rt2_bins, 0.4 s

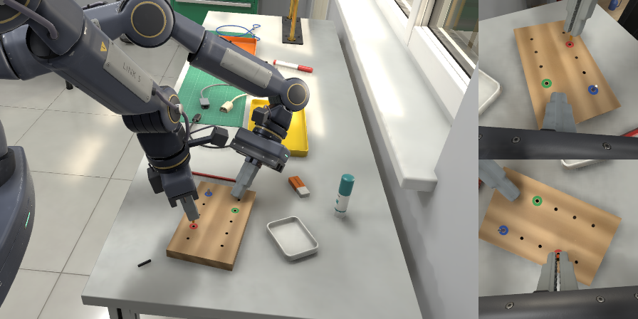R 459 72 57, 26 4 -97, 16 -99 0, 4. L 552 150 33, -48 -54 -69, -74 67 0, 0. Camera 457 -508 596, 11 80 -59, 99 -10 5

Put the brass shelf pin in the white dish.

0 128 128 135 128 128 128 254 128 128 128 128 128 128 255
